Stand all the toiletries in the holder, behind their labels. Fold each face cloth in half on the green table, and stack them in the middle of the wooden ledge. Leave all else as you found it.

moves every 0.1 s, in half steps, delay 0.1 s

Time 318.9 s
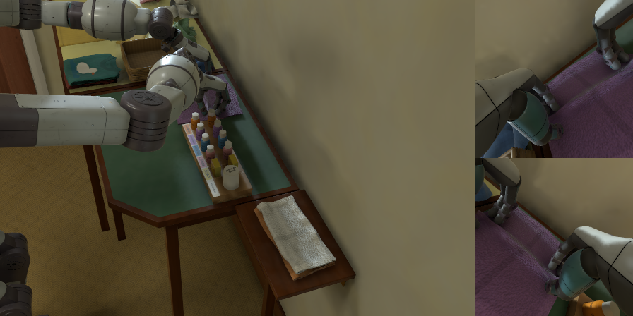C542 R487777612498600499588502547018t522539654i530579656m506576655e453689488 L473777655498600499402498479027t522466653i530419655m506417655e335707647

R493502497t500505499i500492499 L494502499t500497500i500507499m500506499
R495500497499500504500t500505500 L494502499499500504500t499495500i499507500m500506500
R495502497497500505500t500505500i500493500 L494502499499500504500i499506500m500505500
Ri500493499 L494502501t500496500i500507499m500505500
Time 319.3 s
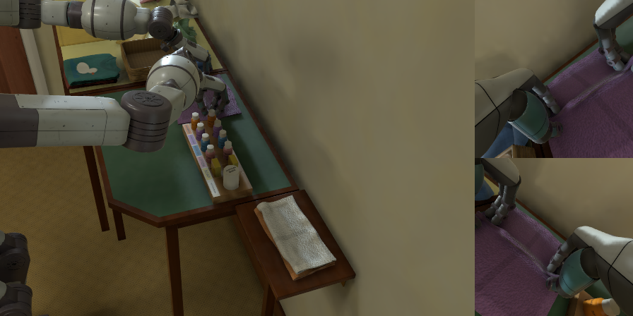C542 R486777611496600499588504547011t522544653i530573655m506577655e454690487 L472777655496600499402496480018t522462653i530425655m506422654e335707648

R496502499498500502500t500505500i500494499 Lt500495500i500509499m500506500
Rt500505500i499498499 Lt500495500m500505500
Rt500506500 L498502500t500495500i500507499m500506500
Rt500506499 Lt500495500i500508499m500506500
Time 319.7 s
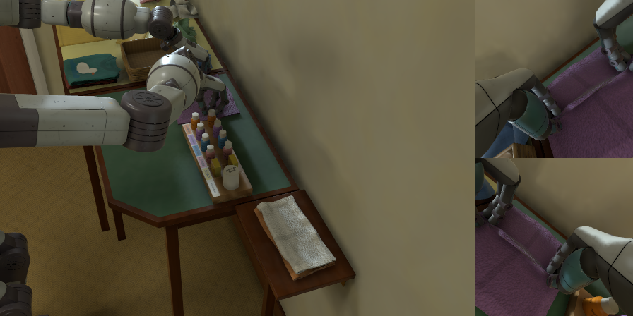C542 R485777611494600498588506547006t522548654i530571656m506578655e454689487 L471776655495600498402495480008t521457654i530431656m506428655e335707648

Rt500504499i500495499 Lt500494500i500508499m500506500
Rt501509497i500491497m500497499 L498504500498500502500t500493499i500503499m500507499
R502502500t501516494i500486495m500495498 L498504500t500497499m500508499
Rt502520492i499484494m500493497 Lt500495498i499506498m500503498
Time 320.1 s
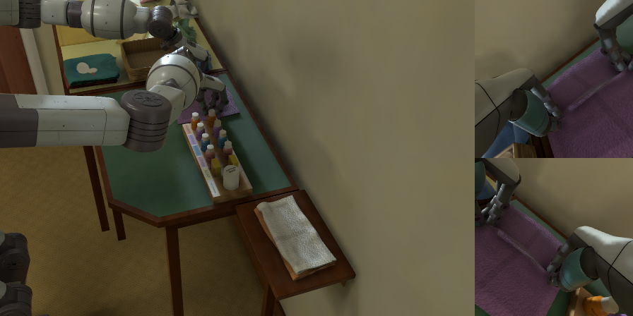C542 R485777611494600498588506547003t521550654i530571656m506577654e454690487 L471776655494600498402494480001t522455654i531433656m506433656e335706648

Rt502519493m500495498 Lt500489497i499512497m500503498
Lt501482494i499516495m501505496
Lt502478493i499518494m501506497
Lm501506497
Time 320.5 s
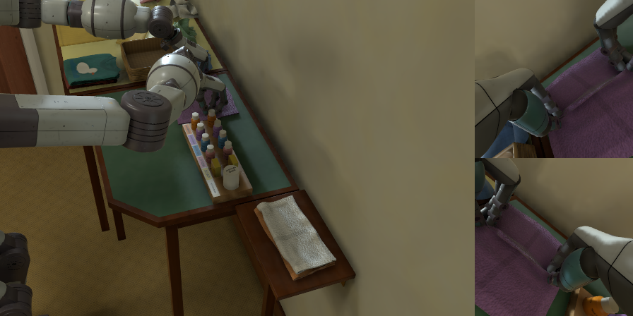C542 R485777611494600498588506547000t521551653i530571656m506573653e454690487 L471776655494600498402494480000t522454654i531435656m506435654e335706648

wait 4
R502500500 L500500500
R502496500 L500498500
R502494500 L502496500
R500492500 L502494500
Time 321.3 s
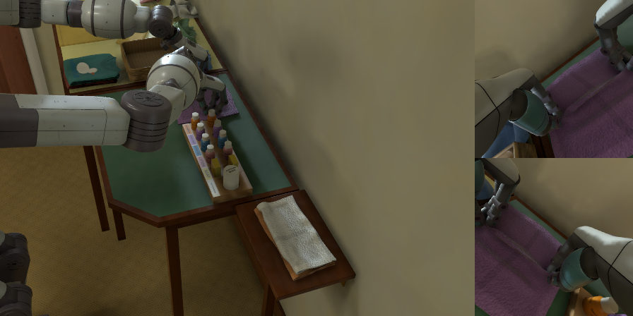C542 R485776611494600498588506547000t521551653i530571656m506573653e454689487 L471776655494600497402493480000t522453654i531435656m506436654e335706648

R500492500 L500492500
R500492500 L500492502
R500494500 L500492502
hold
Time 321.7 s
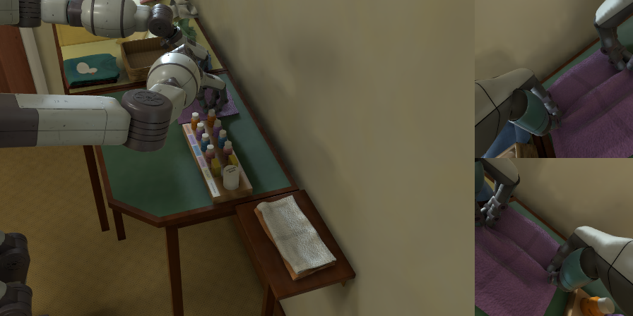C542 R485775611494600498588506547000t521551653i530571656m506572653e454689487 L471775655494600498402494480000t522453654i531435656m506436654e335706648

hold
R500500500
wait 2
R500498500 L500500500
R500496500 L500498500
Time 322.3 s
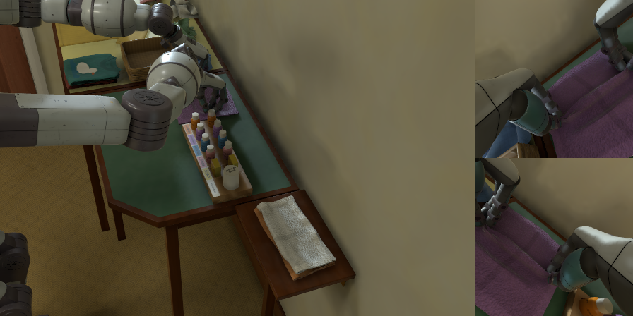C542 R485774611494600498588506547000t521551653i530571656m506572653e454688487 L471774655494600498402494480000t522453654i531435656m506436654e335706648

R500494500 L500494500
R500492500 L500490500
R500490500 L500488500
R500486500 L500486500
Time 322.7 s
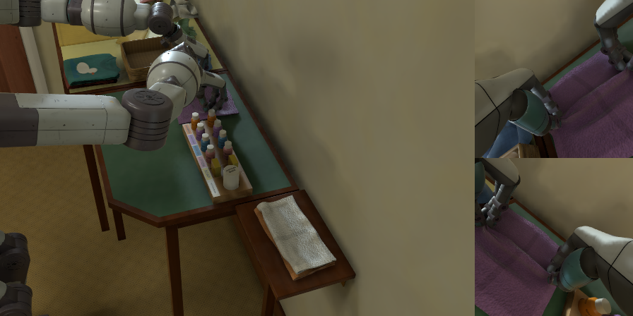C542 R485773611494600498588506547000t521551653i530571656m506572653e454688487 L471773655494600498402494480000t522453654i531435656m506436654e335705648

R500486498 L500484500
R500484498 L500484498
R500484498e506484499 L500484498
R500482500 L498484500
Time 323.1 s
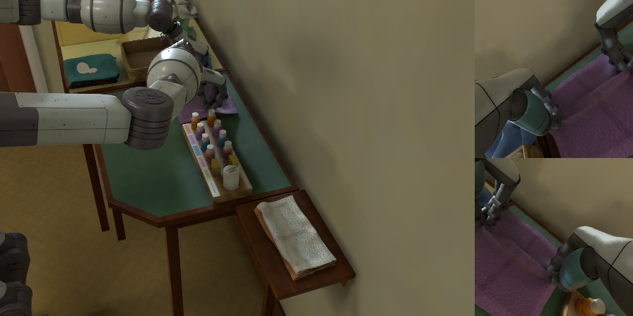C542 R485770611494600498588506547000t521551653i530571656m506572653e455686486 L471770655494600498402494480000t522453654i531435656m506436654e334704649

R500482502 L498484502
R500486500 L498486500
R500488500 L500488500
R502492500 L502490500t501480493
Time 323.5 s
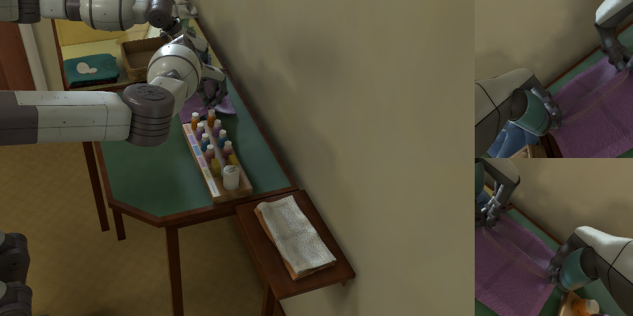C542 R485767611494600498588506547000t521551653i530571656m506572653e456684486 L471767655494600498402494480000t522452654i531435656m506436654e334703650

R500496500
hold
L500500500
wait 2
R500498500 L500498500
R500496500 L500496500
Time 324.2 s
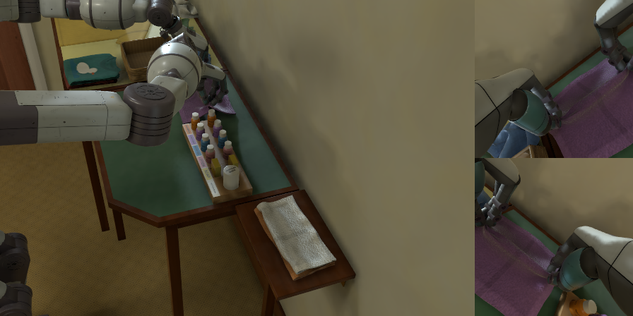C542 R485766611494600498588506547000t521551653i530571656m506572653e456684486 L471766655494600498402494480000t522452654i531435656m506436654e334703650

R500492500 L500492500
R500490500 L498490500502500498500
R500486500500500498500 L498486498
R500482500 L498482498
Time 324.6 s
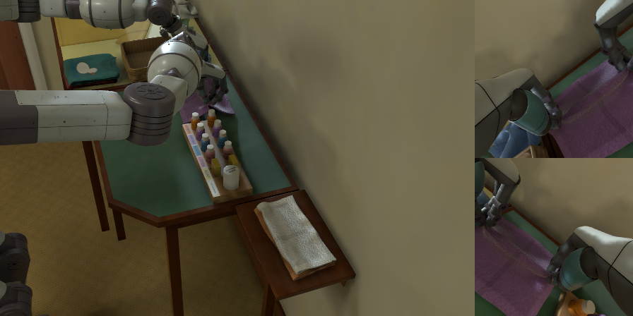C542 R485764611494600498588506547000t521551653i530571656m506572653e456683486 L471764655494600498402494480000t522452654i531435656m506436654e334702650

R498478500502500498500 L500478500502500498500
R500474500502500498500 L498474500
R500470500501500496500 L498472500502500498500
R500466500e507478497 L498466500501500496500
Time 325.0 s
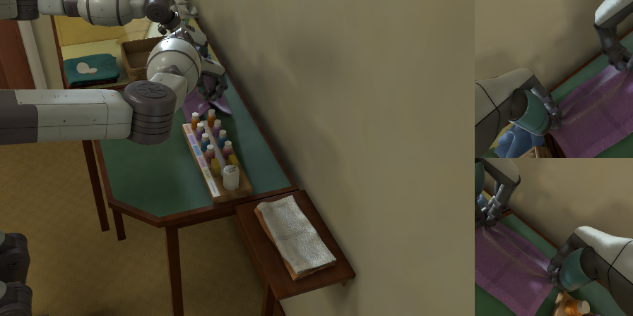C542 R485760611496600499588504547000t521551653i530571656m506572653e458681485 L471759655496600499402496480000t522452654i531435656m506436654e332700651

R498466498501502496500e507476497 L498466500501500496500
R498464498501502496500 L498464498501502496500
R498460500501500496500 L498462498501502496500
R500460500501500496500 L496462499501500496500
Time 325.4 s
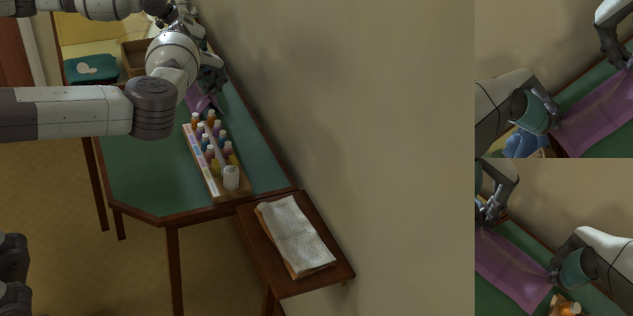C542 R485752611499600500589501546000t521552653i530571656m506572653e459676484 L471752655499600500402499480000t522452654i531435656m506436654e330698652

R498462498 L496462499501500496500
R493462497501500496500 L493460497501500496500
R491464496501500496500e507476493 L489462496501502496500
R487466494501502494500e507476493 L484464493503502493500
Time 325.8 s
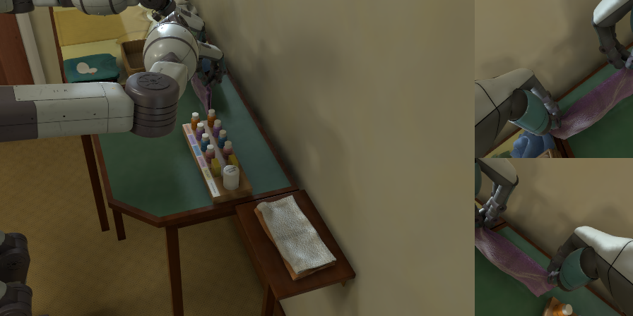C542 R484745610502600501589498546000t521552653i530571656m506572653e460673482 L470745655502600501402503480000t522452654i531435656m506436654e327695654

R480468494502502491500e507478493 L478468494502500491500e466476513
R472472493502500491500 L474472491502500491500
R469474490502500491500 L470474492502500491500
R467480488502500491500 L467480486502500489500
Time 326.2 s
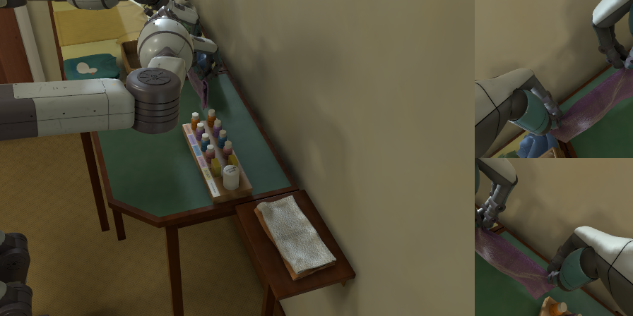C542 R481739609507600502589492545000t521552653i530571656m506572653e461670481 L466739654507600503402508480000t522452654i531435656m506436654e322692656

R465488486502500489500 L465488486502500489500
R463490489502500489500 L463490487504500491500
R463492489502500491500e501494494 L463492487502502491500
R463494487502500491500e501494494 L462494485502502491500
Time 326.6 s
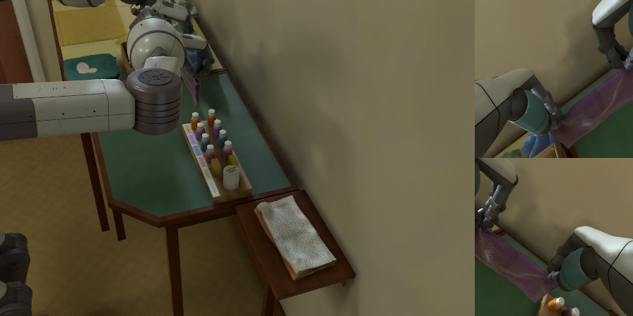C542 R474736607514599505588485545000t521552653i530571656m506572653e462669479 L460736651514599506403515481000t522452654i531435656m506436654e312688657

R462494485502500491500e501494496 L463494487502500491500
R461500485502500491500e502500498 L461500485502500491500
R464498484502500491500e502500498 L462498485502500491500
R464496484502500491500e502500498 L462498485502500491500
